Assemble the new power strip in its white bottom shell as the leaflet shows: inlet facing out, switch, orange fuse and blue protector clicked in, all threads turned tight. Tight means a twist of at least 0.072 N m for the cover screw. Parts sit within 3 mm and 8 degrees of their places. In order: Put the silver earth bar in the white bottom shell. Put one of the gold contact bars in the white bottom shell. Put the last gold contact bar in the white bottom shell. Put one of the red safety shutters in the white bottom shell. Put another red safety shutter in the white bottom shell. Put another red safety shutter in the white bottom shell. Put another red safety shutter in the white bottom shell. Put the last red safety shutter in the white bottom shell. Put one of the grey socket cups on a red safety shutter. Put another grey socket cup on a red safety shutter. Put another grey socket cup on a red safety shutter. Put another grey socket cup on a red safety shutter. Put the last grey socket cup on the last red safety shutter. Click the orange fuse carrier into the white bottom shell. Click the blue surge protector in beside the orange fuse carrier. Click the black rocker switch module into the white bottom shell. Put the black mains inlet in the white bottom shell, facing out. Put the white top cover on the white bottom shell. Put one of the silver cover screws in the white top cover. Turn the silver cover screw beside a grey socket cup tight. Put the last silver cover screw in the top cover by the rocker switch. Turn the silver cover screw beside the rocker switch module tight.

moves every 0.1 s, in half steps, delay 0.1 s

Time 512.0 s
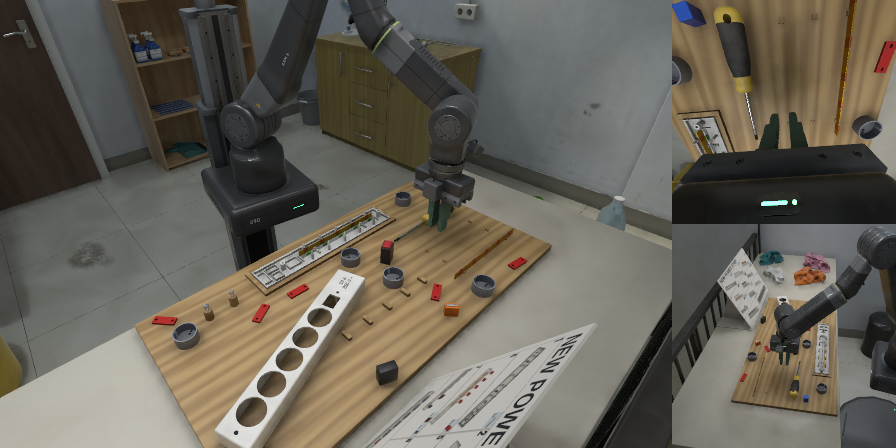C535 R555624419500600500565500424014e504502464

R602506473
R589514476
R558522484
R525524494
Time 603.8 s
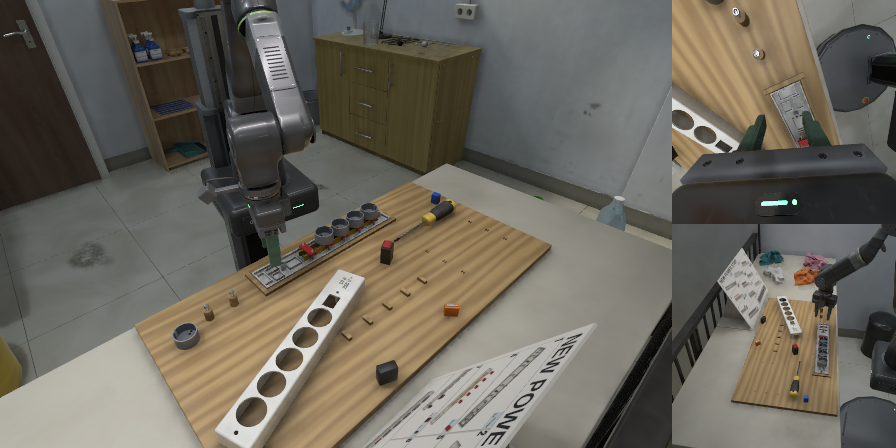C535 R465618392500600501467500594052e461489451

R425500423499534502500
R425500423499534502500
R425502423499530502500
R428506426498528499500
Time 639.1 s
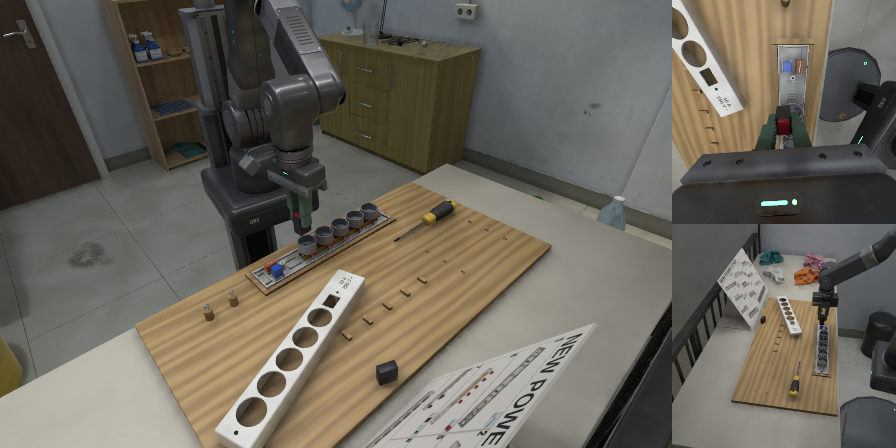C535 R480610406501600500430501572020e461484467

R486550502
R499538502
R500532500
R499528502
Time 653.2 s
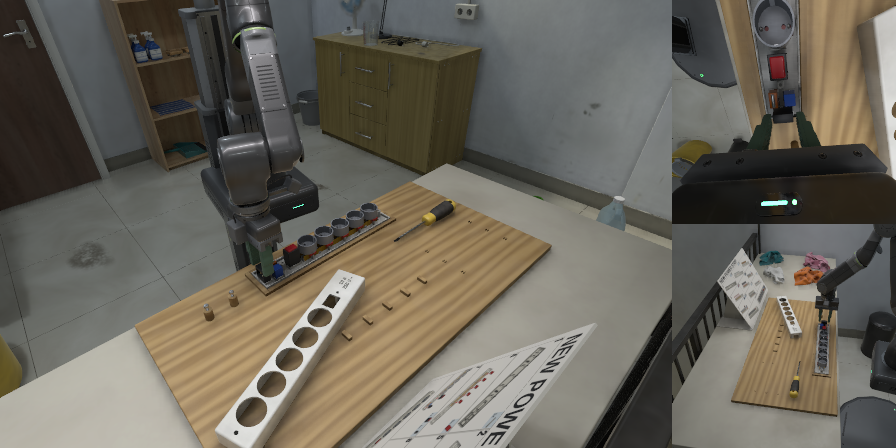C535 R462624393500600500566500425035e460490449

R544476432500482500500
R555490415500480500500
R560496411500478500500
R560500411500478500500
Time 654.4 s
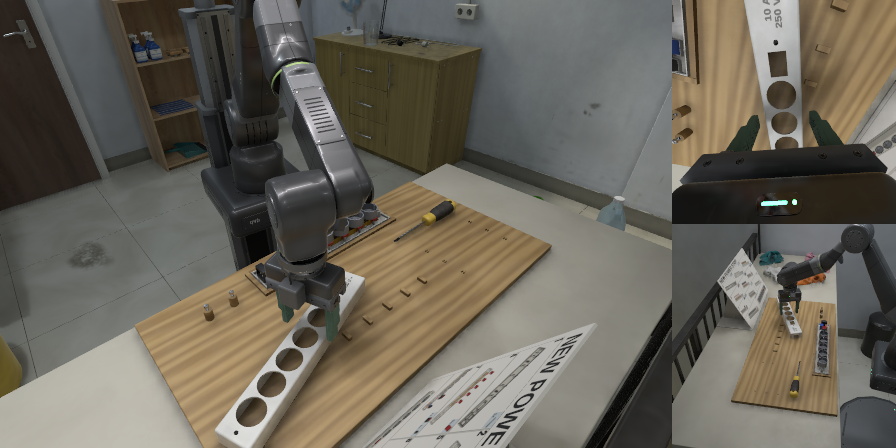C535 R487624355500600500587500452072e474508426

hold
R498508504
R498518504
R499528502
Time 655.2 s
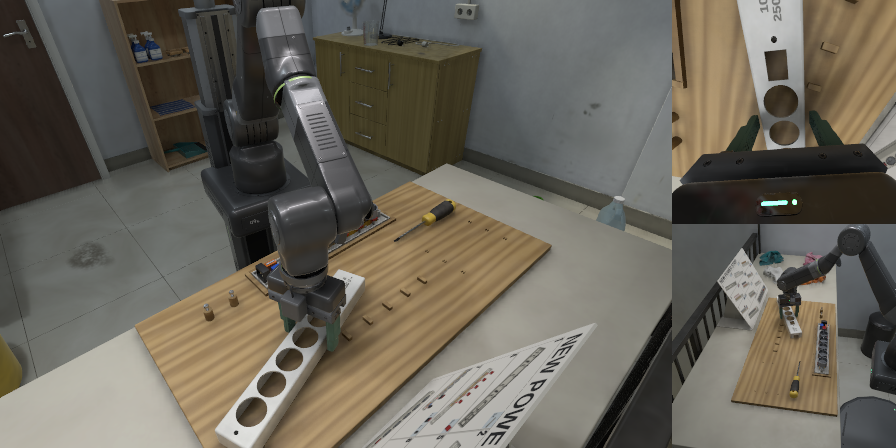C535 R487632355500600500587500451072e476512423

hold
R499498502500500500460
R499498502500500500460
R499498502500500500460
hold
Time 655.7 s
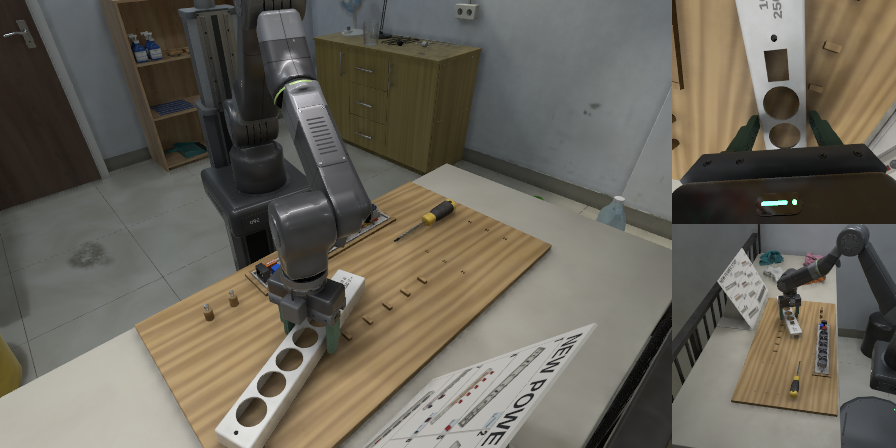C535 R487632355500600500587500451071e476512423

R499498502500500500460
R501498503500500500490
R501498503500500500490
R499498502500500500490
hold
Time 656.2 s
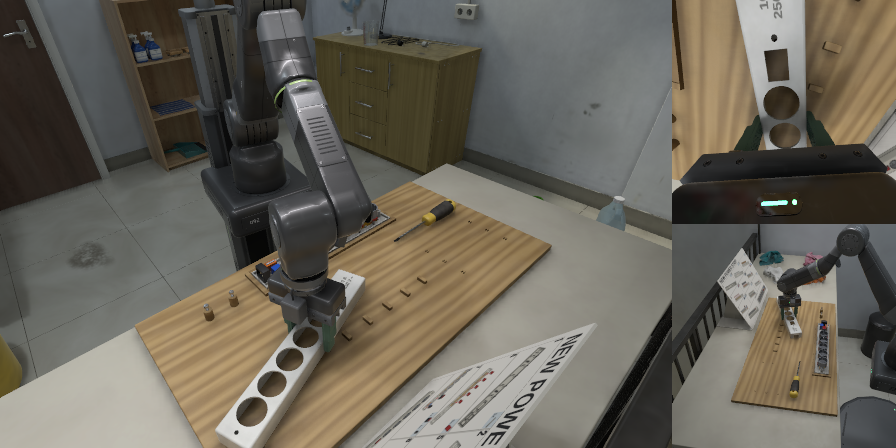C535 R487632355500600500587500451058e476512423

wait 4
R502486501
R501472503500504500500
R500456504500522500500
R500448511500546500500
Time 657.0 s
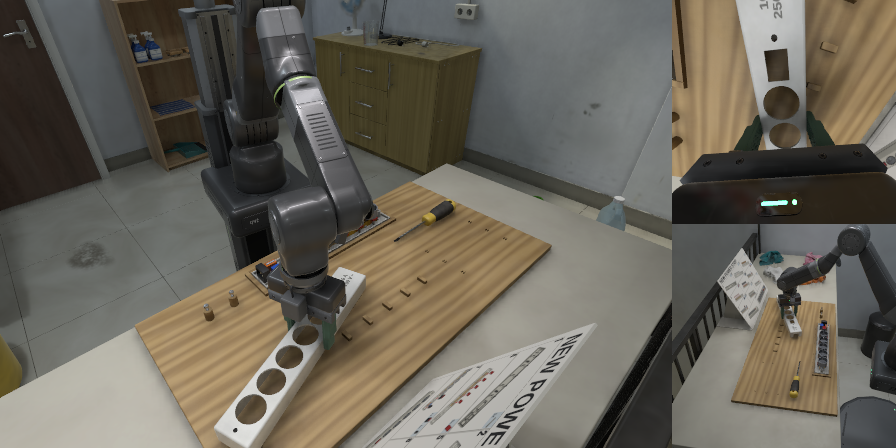C535 R487629355500600500587500450058e475510424

R500444520500570500500
R501448533500586500500
R501458542500594500500
R501470551500596500500
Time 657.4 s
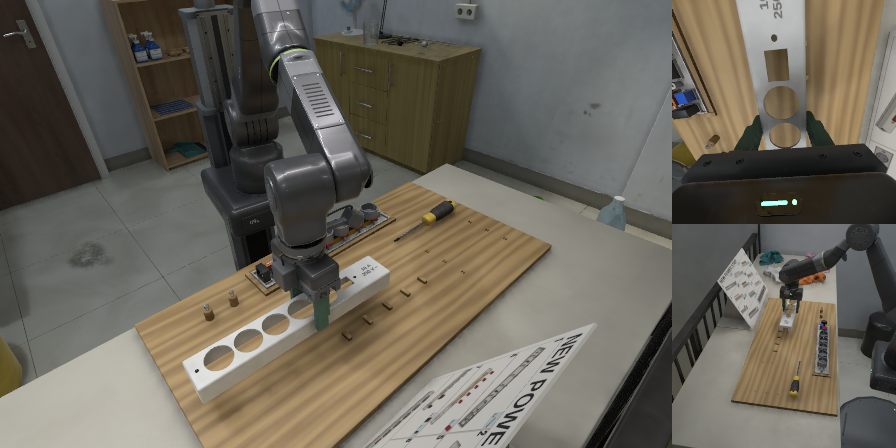C535 R487617360500600500547500411058e472502434

R501482557500596500500
R501490562500596500500
R502494564500596500500
R502496564500596500500
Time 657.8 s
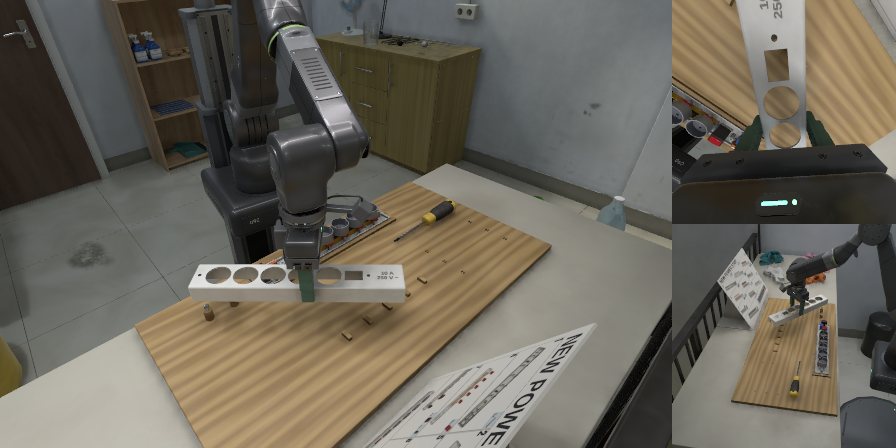C535 R487614372500600500477500403058e471496443

R502498564500596500500
R500498564500596500500
R501498566500596500500
R501498566500598500500
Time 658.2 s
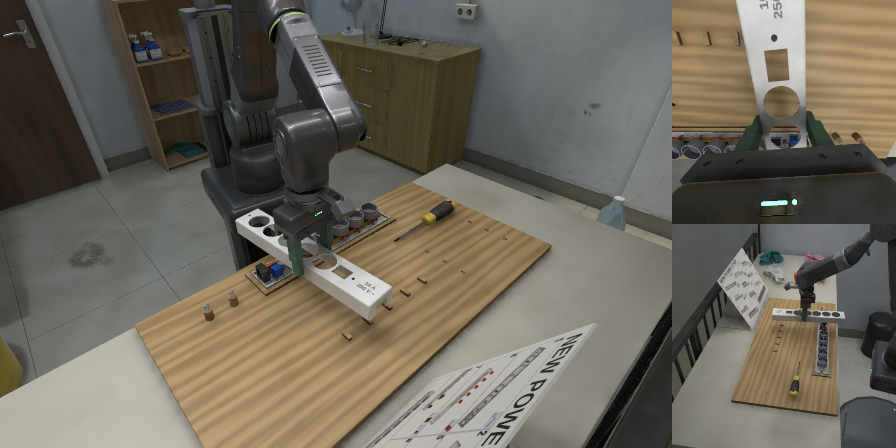C535 R488614386500600500418500442058e470491452

R501498566500598500500
R501498571501596498500
R501500581501594498500
R501502590500592500500
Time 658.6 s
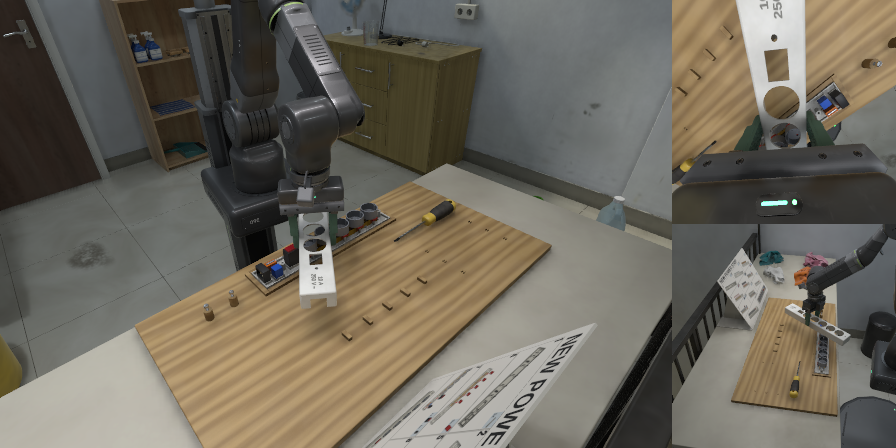C535 R488614400500600500401500511058e467487461

R502508584500590500500
R502514569500586500500
R499518541503564499500
R499518517503538499500
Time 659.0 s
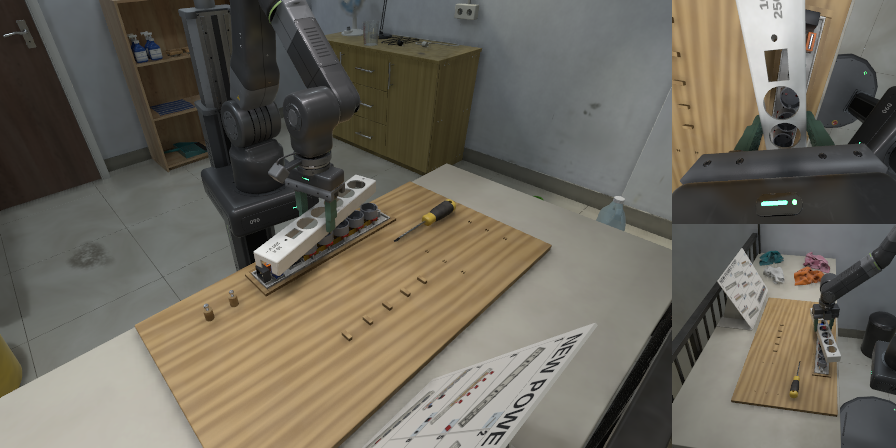C535 R489617417499600499427500568058e467485468

R498512504500516500500
hold
hold
hold
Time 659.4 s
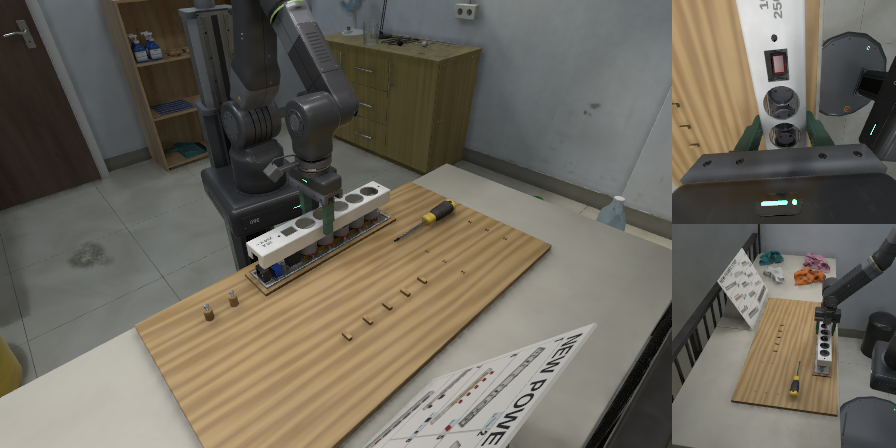C535 R489619418500600500435500576058e468485467

hold
R501510498499502497500
R501522498497502497500
R501530498493502492500
R500532500489500491500
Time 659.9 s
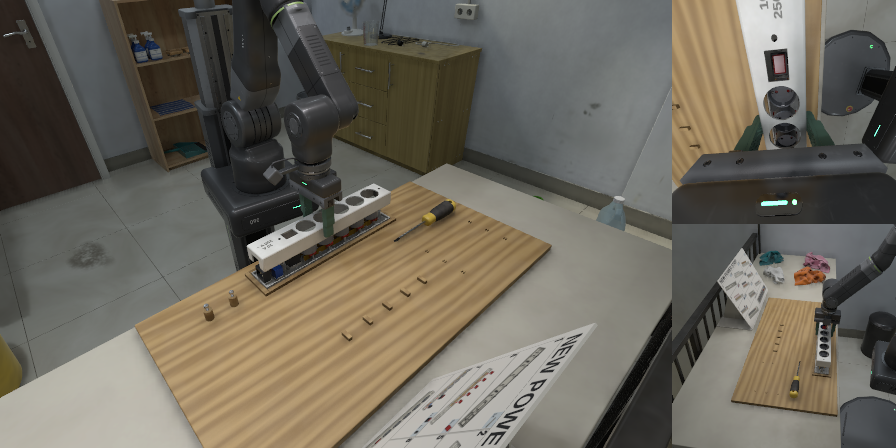C535 R489621417501600499435501576058e469486466

R497530501491500491500
R500526500492500494500
R500516500495500496500
R499506502
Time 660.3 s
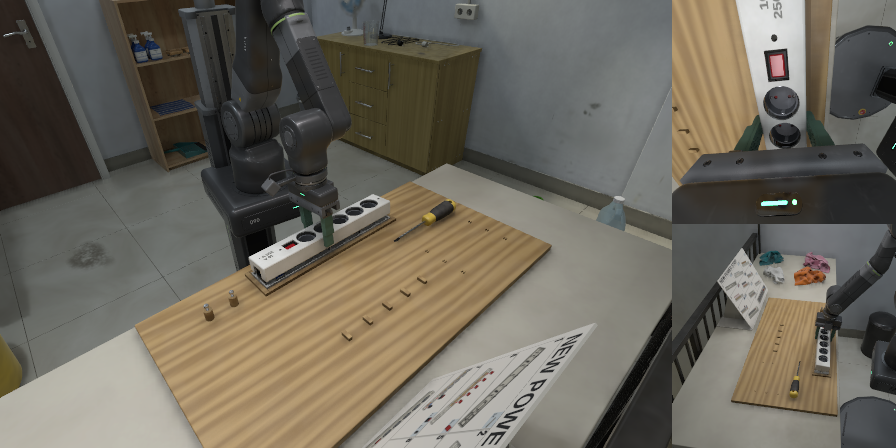C535 R489628417507599492436510576058e472488462

R497502501
R498500499502500501500
R498500499501500503500
R498500499501500503500
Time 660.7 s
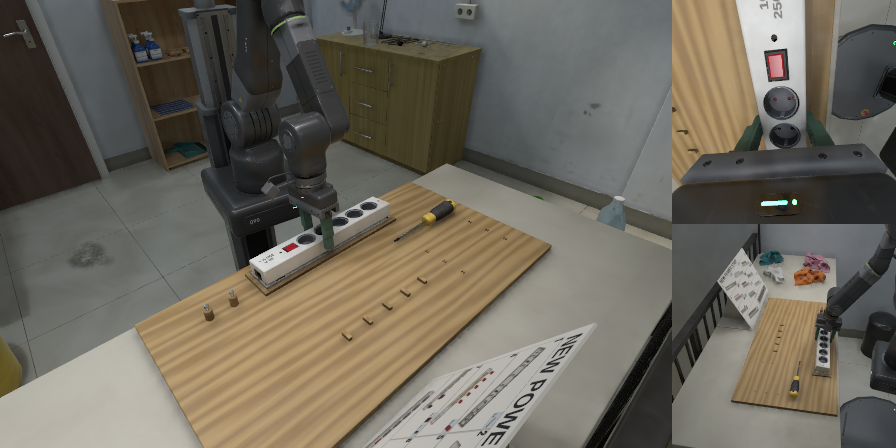C535 R489629417507599492436511576058e472488461

R499500502
R503500503
R503498503499500502500
R501500503501500503500
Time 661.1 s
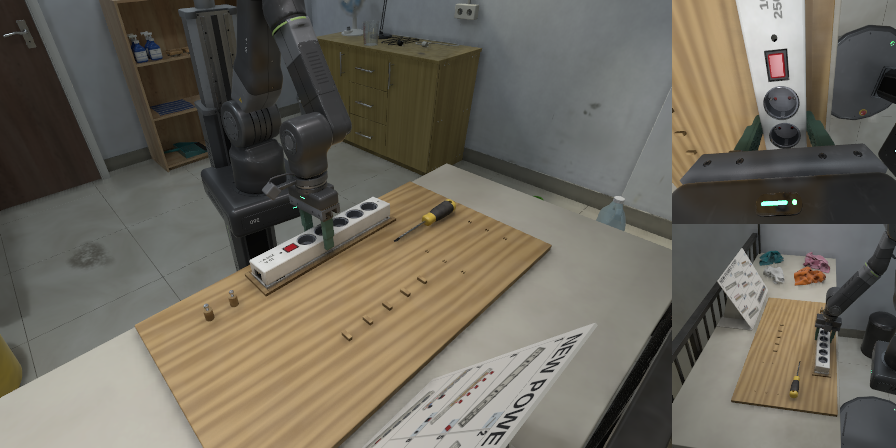C535 R489629417506600493436510576058e473488461

R498500499
R496500498
R497500497
R499500497501500503500
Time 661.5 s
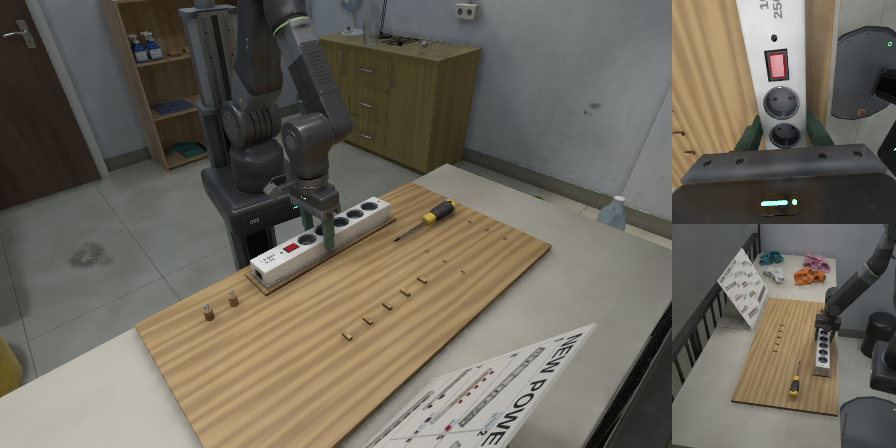C535 R489629417506600494436508576058e473489461

R500500500503500503500
R500500500505500504500
R499502502506500507500
R498502504507500508500
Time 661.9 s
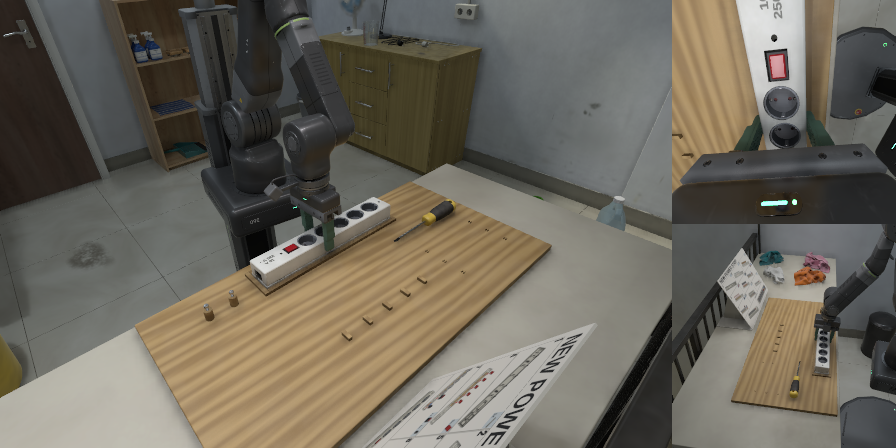C535 R489629417503600496436505576058e474489460

hold
R499500502
hold
hold
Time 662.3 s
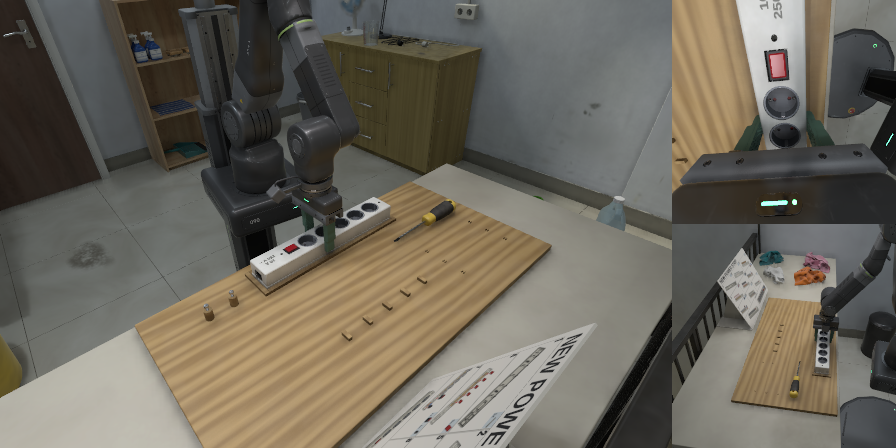C535 R489630417500600500436500577058e475490459

R499500502500500500510
hold
hold
hold
hold
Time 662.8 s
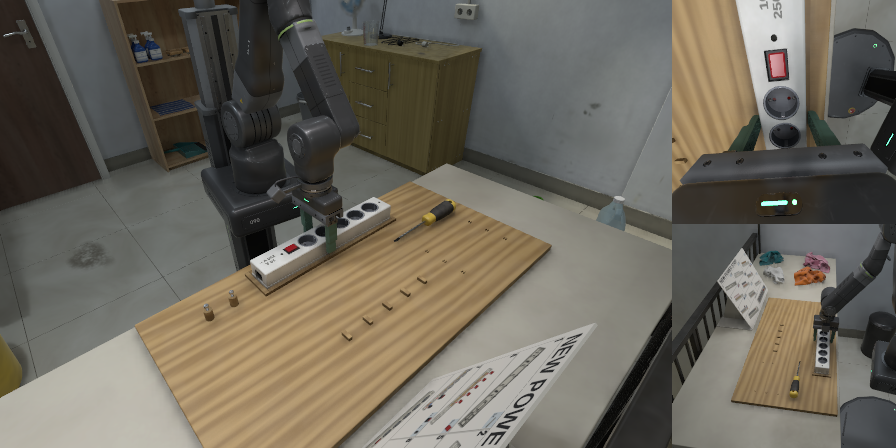C535 R489630417500600500436500577068e475490459

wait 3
R499484502
R497468501
R496456498500496500500
R490454493500490500460
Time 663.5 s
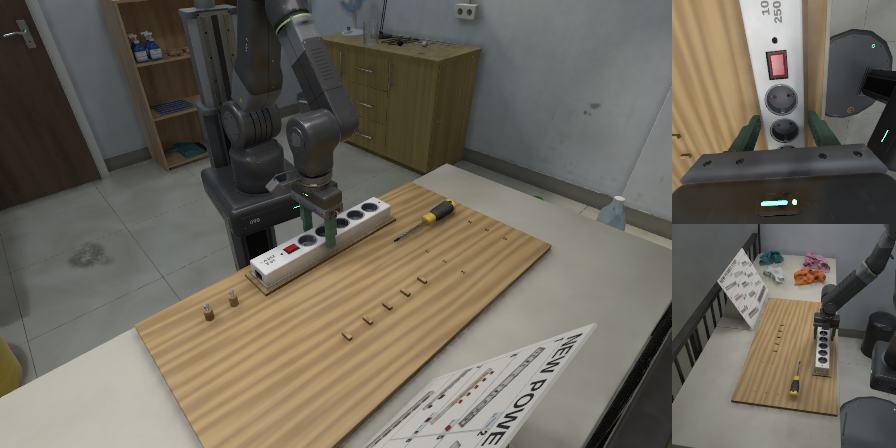C535 R489625417500600500435500576068e473488461

R469464471500480500460
R445476447500470500460
R430488431502466501500
R425496427500464500460
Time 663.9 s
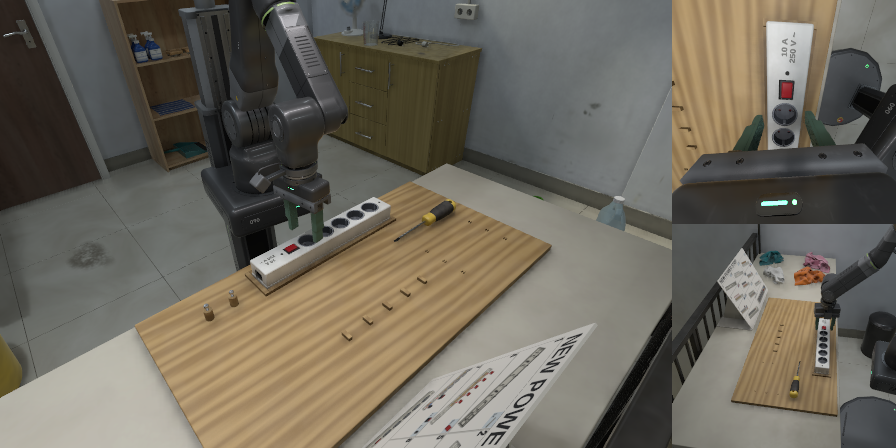C535 R479618407500600500421500562038e465486461

R425500427499460502480
R423500426499456502500
R423500426499456502500
R425504427499460502500
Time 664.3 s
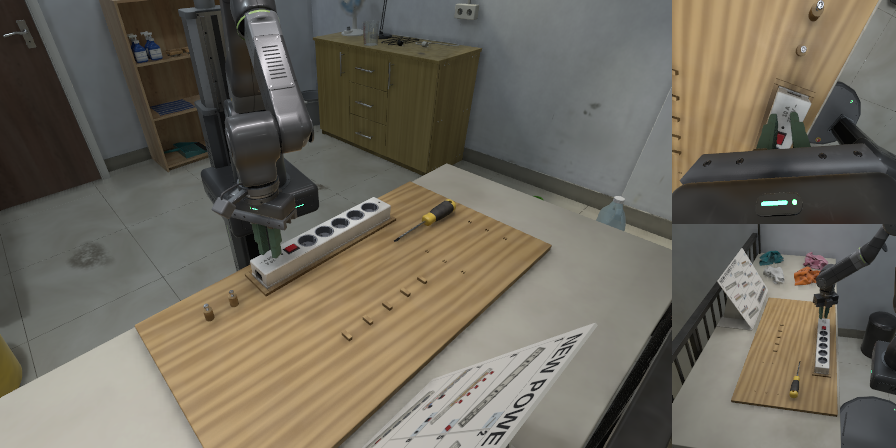C535 R462619391500600501406500535018e459489451

R432510432498464499500
R440518443500466500500
R461524465499474502500
R484526486499486502500
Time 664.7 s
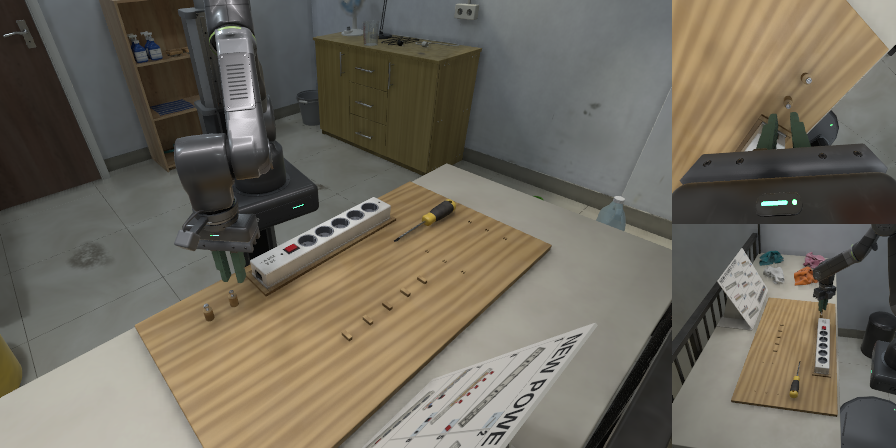C535 R451621380501600501401500513018e455493442

R496514498497494501500
R499504502
R501498503
R502498501500500500500
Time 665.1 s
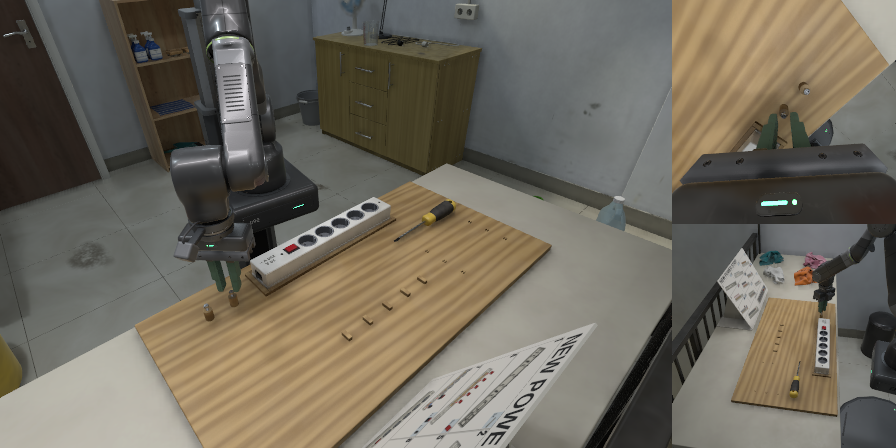C535 R449624379500600500400500508018e455495438

hold
R501500503
R500506504
R501514503
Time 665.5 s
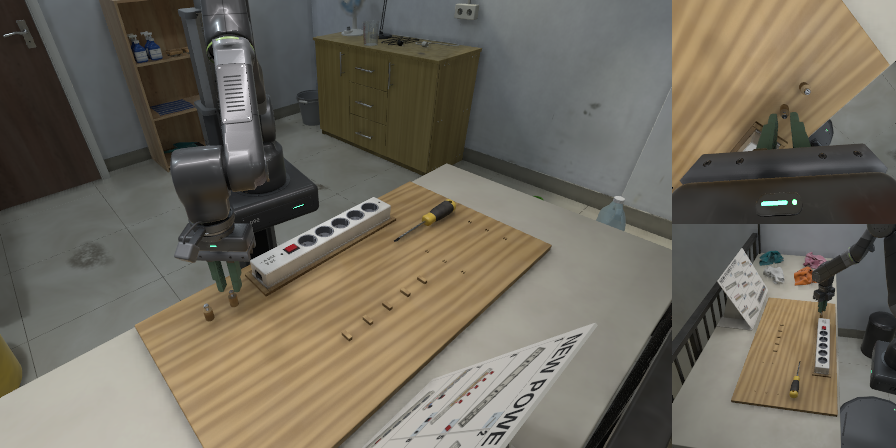C535 R450625379500600500400500508018e455496438

R499516502
R499512502
hold
R501500503
